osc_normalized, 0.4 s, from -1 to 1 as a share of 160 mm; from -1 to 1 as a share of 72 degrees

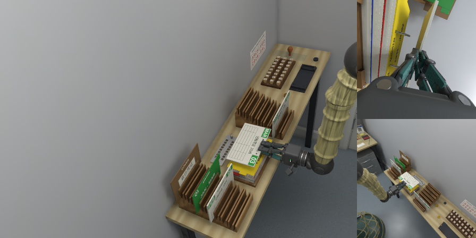R 727 -144 120, 100 2 -1, 0 3 100, 5. Base. Camera 367 791 1317, 46 -55 -70, -85 -49 -17

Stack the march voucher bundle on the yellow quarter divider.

[-0.015, 0.028, -0.114, 0.020, 0.002, -0.019, 1.00, 0.000, 0.000, 0.000]
